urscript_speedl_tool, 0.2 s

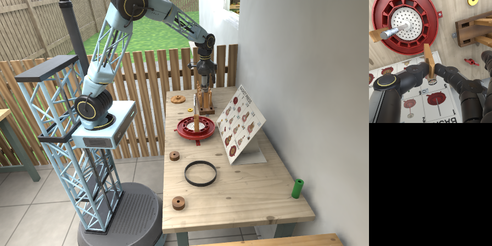R 98 553 1228, 3 100 8, 27 -9 96, 3, tips 0 -13 175, 30 95 176, 0 14 178, -30 95 177. Base. Camera 829, -3 54 84, 100 6 0

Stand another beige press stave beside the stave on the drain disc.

speedl(in_tool([0.008, -0.164, -0.076, -0.02, 0.10, -1.25]), a=5)
rq_move(255)
set_thumb([0.000, 0.000, 0.000])
set_index([0.000, 0.000, 0.000])
set_middle([0.000, 0.000, 0.000])
set_ring([0.000, 0.000, 0.000])
set_base([0.000, 0.000, 0.00])
